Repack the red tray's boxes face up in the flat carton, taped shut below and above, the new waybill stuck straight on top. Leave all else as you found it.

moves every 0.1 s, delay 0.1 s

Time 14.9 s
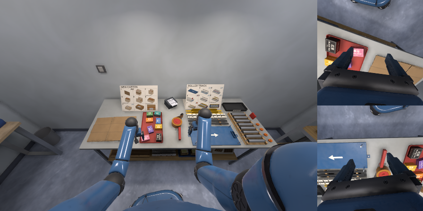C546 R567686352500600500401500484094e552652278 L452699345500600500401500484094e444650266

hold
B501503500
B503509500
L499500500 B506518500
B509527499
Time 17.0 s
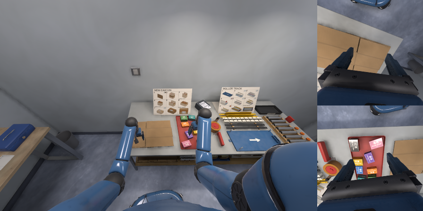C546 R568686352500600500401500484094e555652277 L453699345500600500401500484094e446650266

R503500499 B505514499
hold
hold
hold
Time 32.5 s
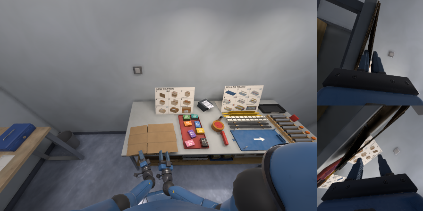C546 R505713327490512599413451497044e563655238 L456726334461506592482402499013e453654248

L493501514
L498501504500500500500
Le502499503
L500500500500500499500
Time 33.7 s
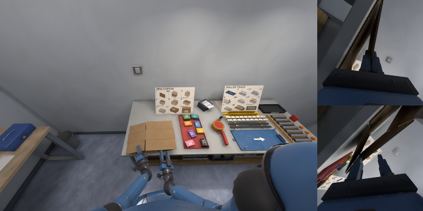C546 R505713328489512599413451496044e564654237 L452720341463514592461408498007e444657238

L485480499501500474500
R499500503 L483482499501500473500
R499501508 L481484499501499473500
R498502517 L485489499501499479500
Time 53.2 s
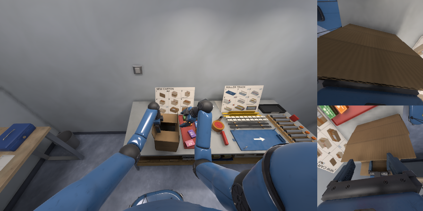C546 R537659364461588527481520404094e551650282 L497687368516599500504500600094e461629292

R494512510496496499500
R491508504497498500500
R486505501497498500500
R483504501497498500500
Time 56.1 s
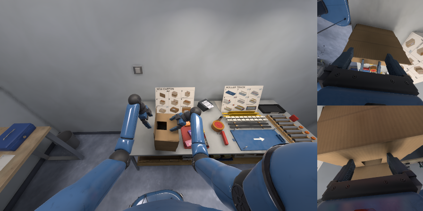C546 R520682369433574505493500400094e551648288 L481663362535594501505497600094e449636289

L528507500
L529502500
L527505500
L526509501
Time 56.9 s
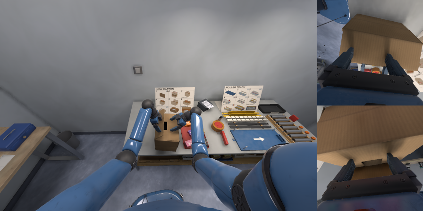C546 R520682369433574505493500400094e551648288 L499673361534594498506499600094e457636288

L523516501
L521515501
L519515501
L514516501
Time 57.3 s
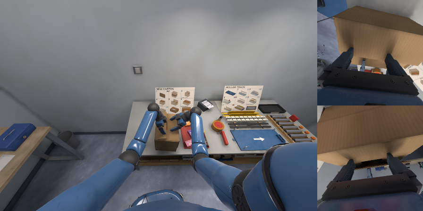C546 R520682369433574505493500400094e551648288 L508680360533594498506500600094e461635288

L508515501
L503511501
hold
hold
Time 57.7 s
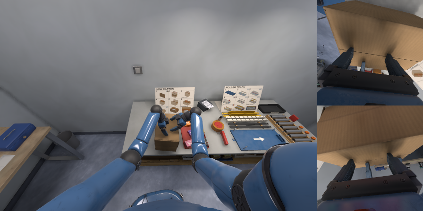C546 R520682369433574505493500400094e551648289 L511684360534594498506500600094e462634288

B500499500
R496510500 L500508501 B500498500
R494510499 L498508501 B500497500
R493510499 L497508500 B500496500
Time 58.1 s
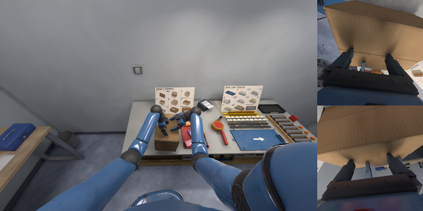C546 R520682369433575505493500400094e551648289 L511684360534594498506500600094e462634288

R491510499 L495508500 B500494500
R489510498 L493508499 B501492500
R488510497 L492508499 B501490500
R488510498 L492508499 B501489500
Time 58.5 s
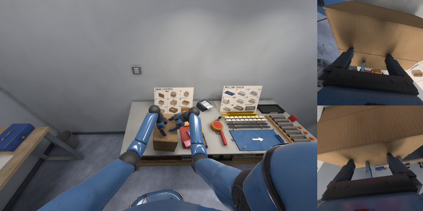C546 R517682369433575505493500400094e549649288 L508684360534594498506500600094e460635287

R487510498 L491508499 B501489500
R485510497 L489508498 B501488500
R483510497 L487508498 B501486500
R483510497 L487508498 B501485500
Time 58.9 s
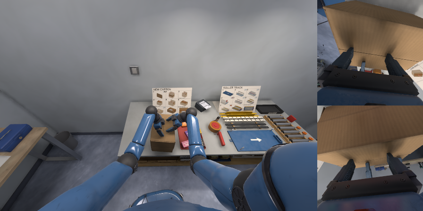C546 R512682367433574505493500400094e547649286 L503684358534594498506500600094e457637285

R483510497 L487508498 B501485500
R483510497 L487508498 B501485500
R482510496 L486508498 B501484500
R481510496 L485508498 B501484500
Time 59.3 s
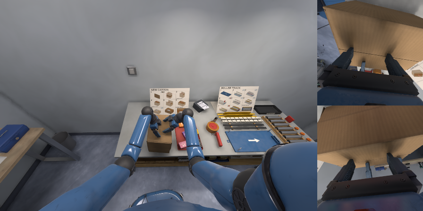C546 R505682366433574505493500400094e545650285 L496684357533594498506500600094e454640283

R481510496 L485508498 B501483500
R482510496 L485508498 B501484500
R482510497 L486508498 B501484500
R482510497 L486508498 B501485500
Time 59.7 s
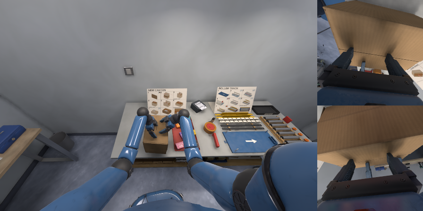C546 R498682364433574505493500400094e543650283 L489684355533594498506500600094e451642281

R483510497 L487508498 B501485500
R484510497 L487508498 B501486500
R484510497 L488508498 B501487500
R485510497 L489508499 B501488500
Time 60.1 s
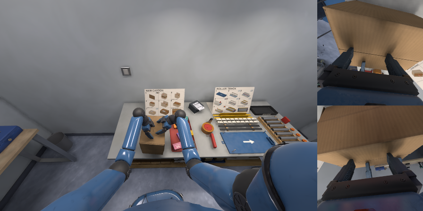C546 R492682363433574505493500400094e541651282 L483684354533594498506500600094e448643279

R486510498 L490508499 B501489500
R488510498 L492508499 B501490500
R489510499 L493508500 B500492500
R490510499 L494508500 B500493500
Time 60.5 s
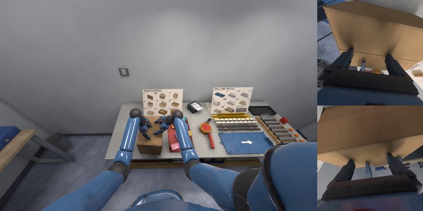C546 R487682362433574505493500400094e540651282 L478684353533594498506500600094e446645277

R492510499 L496508500 B500494500
R493510499 L497508500 B501496500
hold
B500499500
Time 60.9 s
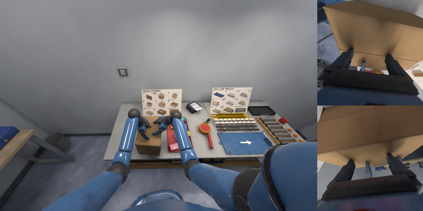C546 R485682361433574505493500400094e539651282 L476684352533594498506500600094e445645277

hold
hold
R496514501 L502512502
R494517501499501500500 L502515503499499498500
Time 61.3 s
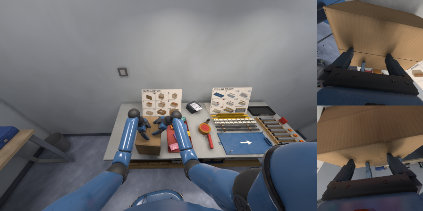C546 R485682361433574505493500400094e540651282 L476684352533594498506500600094e446645277

R494518501 L502516503
hold
hold
R503506501
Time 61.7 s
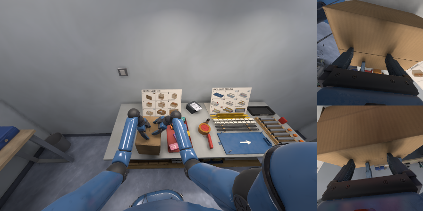C546 R485683362433574505493500400094e539651284 L476684353534594498506500600094e445645279

R514496501499503499500
R533490505499510499500
R551490509499516499500 L498516503500499500500
R558501511498520498500
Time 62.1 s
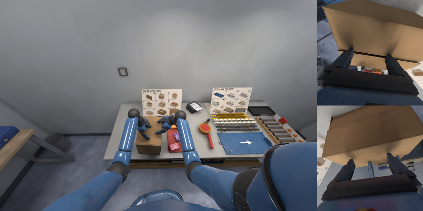C546 R495679362434575511484500401094e542652280 L477683353535594498506500600094e446645277

R560515510496522497500
R560523509495523496500
R558525509495523495500
R559526508494523495500
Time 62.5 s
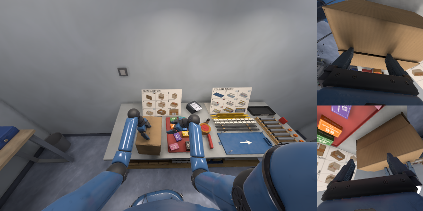C546 R521684364444578527453496412094e547654272 L477684353535594498506500600094e445645277

R560527507494523495500
R560527507494523494500
R560526506494523494500
R561526505495523495500
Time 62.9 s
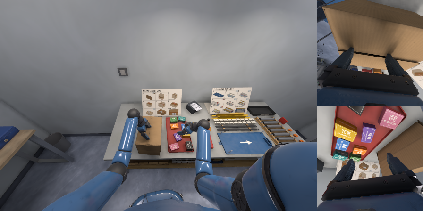C546 R547695365461584537426494434094e550655268 L477684353535594498506500600094e445645278

R561526503495523495464
R561524501496523495500
R560523499497523496500
R561523496497524497500
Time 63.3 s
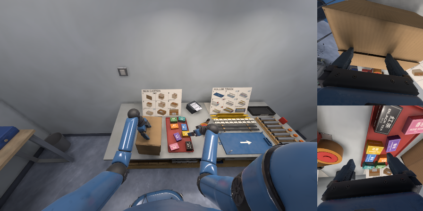C546 R573705364479588542407495463094e553655268 L477684353535594498506500600094e446645277

R561522494497524497500
R558520494498522497500
R554519494498521497500
R545516495498517497500
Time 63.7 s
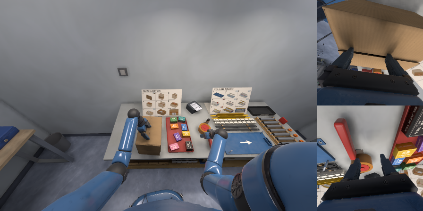C546 R599713361496590543400498496058e557654269 L477684353535594498506500600094e445645277

R533512497499513498500
R518507500499507498500
R506503502499503499500
hold
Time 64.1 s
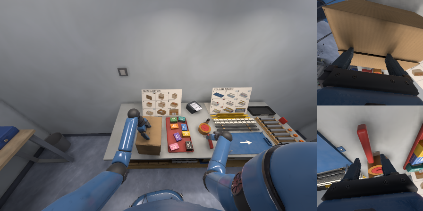C546 R611717358505591542401500512058e561653271 L477684353535594498506500600094e445645277

hold
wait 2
R500503505
R499504506
R499504506
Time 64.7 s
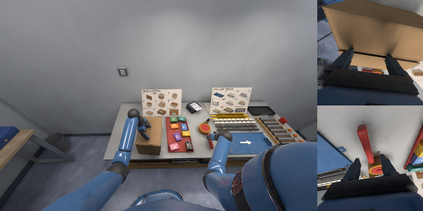C546 R611717358505591542401500512058e561653271 L477684353535594498506500600094e446645278

R499503505
hold
hold
R502517514
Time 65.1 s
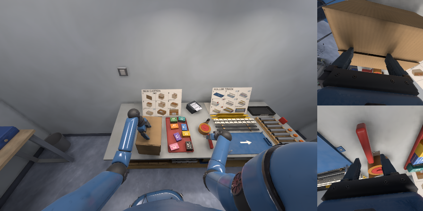C546 R610717359505591542401500512058e561653271 L477684353535594498506500600094e446645277

R504531524
R504533524
R502528517500500499460
R500517510500500499460
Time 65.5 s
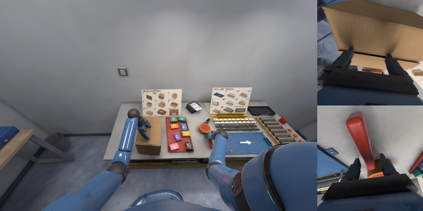C546 R612728366505591542401500512058e566650279 L477684352535594498506500600094e445645277

R500507505499500500460
R500502503499500500460
R500502503500500500460
hold
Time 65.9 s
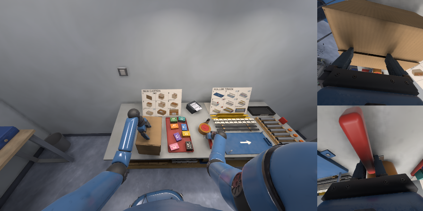C546 R612731367505591542401500512027e567648282 L477684353535594498506500600094e446645278

R499500503
R498488504
R495473505499501501500
R480463507498503504500
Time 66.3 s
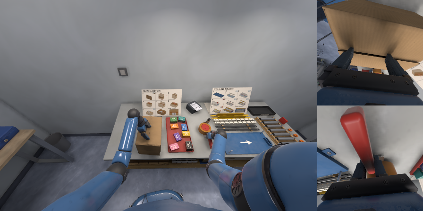C546 R611727367505591541401500512026e566649281 L477684352535594498506500600094e445645277

R462461509496505508500
R450466512494507511500
R443472513493509513500
R441475515493509513500 L499516503
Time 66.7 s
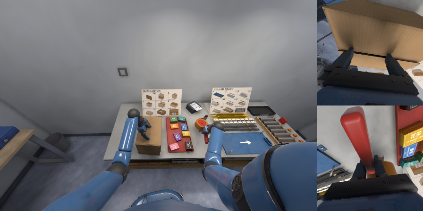C546 R594711369497594533403489522026e561651279 L477684353535594498506500600094e445645277

R442475517493509513500
R442474518493509514500
R442474518492510514500
R442473519492510514500
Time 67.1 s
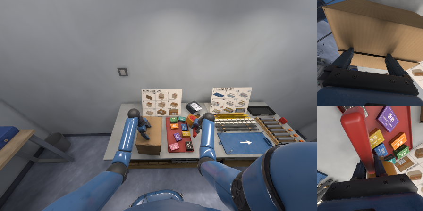C546 R569700375483596523411475538026e557649285 L477684353535594498506500600094e446645277

R443473520493509515500
R443473521493509515500
R442473522492510515500
R442474522492510516500
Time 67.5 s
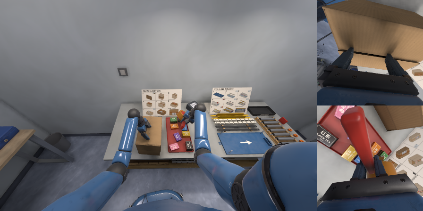C546 R545688381465593515424463554026e553645294 L477684353535594498506500600094e446645277

R442474523492510517500
R443474524491511517500
R445474524491511516500
R447473523491511516500
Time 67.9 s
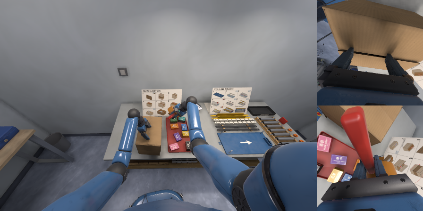C546 R520677390446583509444456571026e549639305 L477684353535594498506500600094e446645277

R448472523490512517500
R451472522488513517500
R454472520487513517500
R458473520487513517500
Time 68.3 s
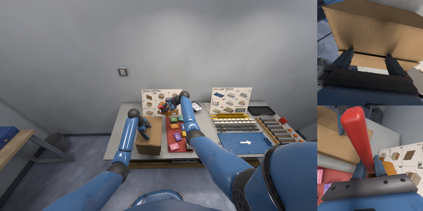C546 R498665397428569506469460586026e544631314 L477684353535594498506500600094e446645277

R460475519487513517500
R463477518487512516500
R467481517488511515500
R474487515490510513500
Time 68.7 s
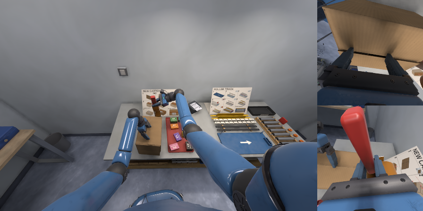C546 R481654403414551508494474596026e540625319 L477684353535594498506500600094e446645277

R482492512493508509500
R491496509496505505500
hold
hold
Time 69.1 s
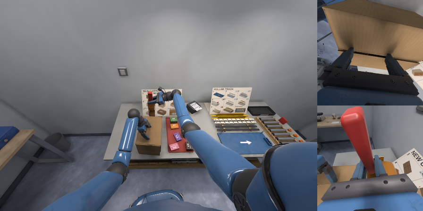C546 R475650406410542512506483598026e537623320 L477684353535594498506500600094e446645277

hold
hold
R499502505
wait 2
R500503505501500500500
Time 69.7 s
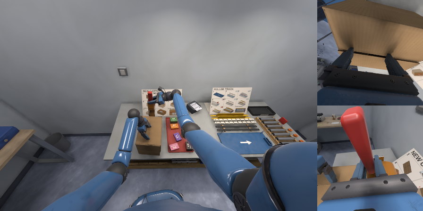C546 R475650406410542512506483598026e537623320 L477684353535594498506500600094e446645277

hold
R500502504
R500502503499500500500
R502503499496500500500
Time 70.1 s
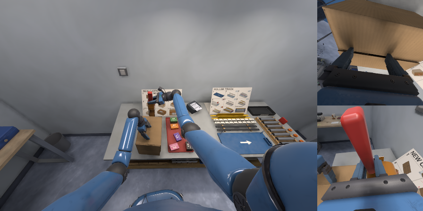C546 R475650406410542513506483598026e537623320 L477684353535594498506500600094e446645277

R505504495494500500500
R504504493495500500500
R501503494496500501500
R499502498
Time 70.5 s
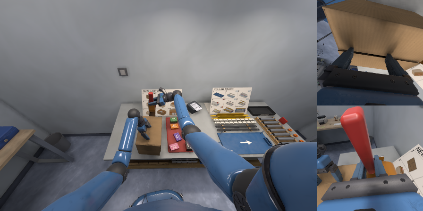C546 R476651402410543510506490599026e538626318 L477684353535594498506500600094e446645277

hold
hold
R499501498
R499499495
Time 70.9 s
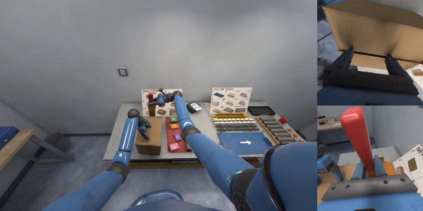C546 R476650401410542511506489599026e538627317 L477684352535594498506500600094e446645277

R499496496
R498492499
R498489501
R498487501
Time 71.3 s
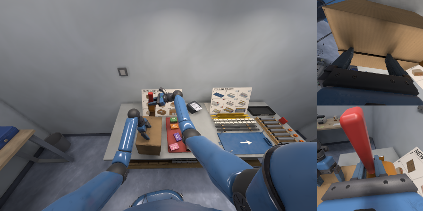C546 R476647400410542512507486599026e538630314 L477684352535594498506500600094e446645277

R499486501
R499486501
R499487505
R499488508
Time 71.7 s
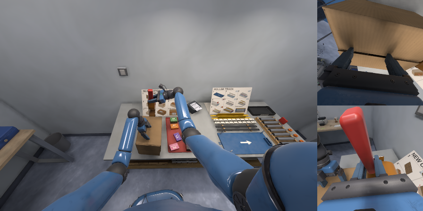C546 R476640400410542511506487599026e538629315 L477684352535594498506500600094e446645277

R499489507
R500491503
R499498494501500500500
R499504487502500500500
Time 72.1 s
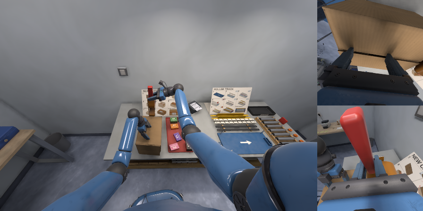C546 R476635400410542509506491599026e538626318 L477684353535594498506500600094e446645277

R498505482503500500500
R498506481503499500500 L500515502
R498505490 L504508502
L506500502500499499500
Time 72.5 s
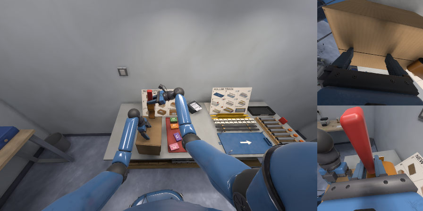C546 R476636391410542511506486599026e538634310 L477684353535594498506500600094e446645277

L494498507500499494500
L478498512499500489500
L469498513499500487500
L470499513500500487500
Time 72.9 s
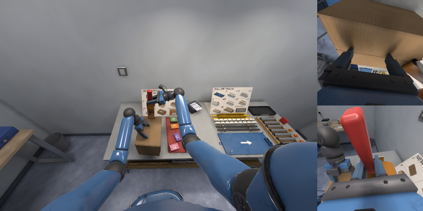C546 R475636390410541510505487599026e538634307 L472683354545589497506501600094e443644277

L479503509500500492500
R500504500 L489508505
L497513502500499500500
L500518502
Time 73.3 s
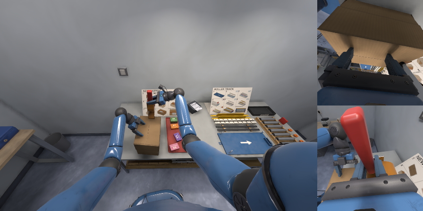C546 R476636390410542511505486599026e539635309 L465683358554584497506500600093e437642281

hold
L500518502
hold
hold
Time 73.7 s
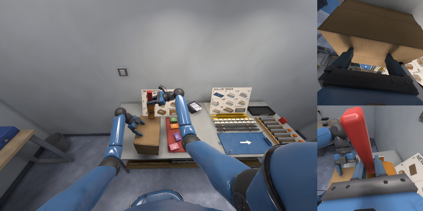C546 R475636390410542511505486599026e538635309 L464683359555584497506500600093e436642283

hold
R491504486505501499500
R483504464510502499500
R484505445513502499500
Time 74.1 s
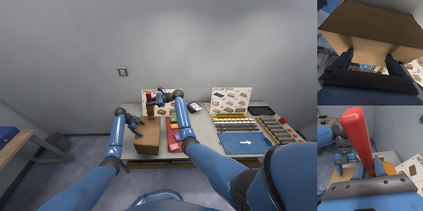C546 R473636384411542515506480598026e537637306 L464683359555584497506500600093e436642283

R489507434515500499500
R492509427516499499500
R492511423516499499500
R492513422516499499500
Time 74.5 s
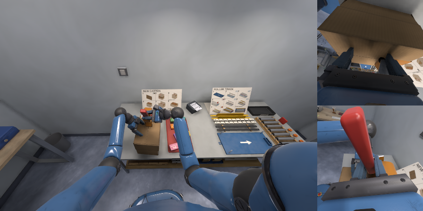C546 R469638354412538527508455589026e539653277 L464683359555584497506500600093e437642283

R493515423515499499500
R493517426515499499500
R493519430515499499500
R495518441512499499500
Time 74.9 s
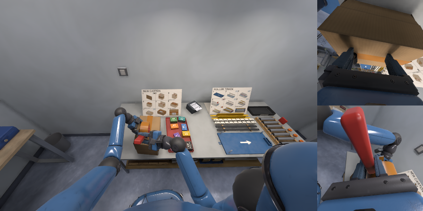C546 R466643319412531537507432573026e552656239 L464683359555584497506500600093e437642283

R497516454509499499500
R497510470505499499500
R497505483502499500500
R497504492
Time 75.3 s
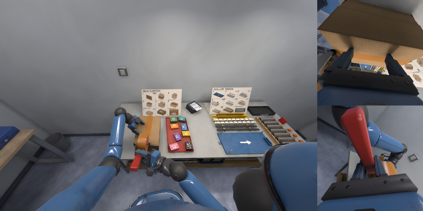C546 R465648300413526541505421561026e573649225 L464683359554584497506500600093e436642283

R498506497
R498506503
R499506507
R500504511
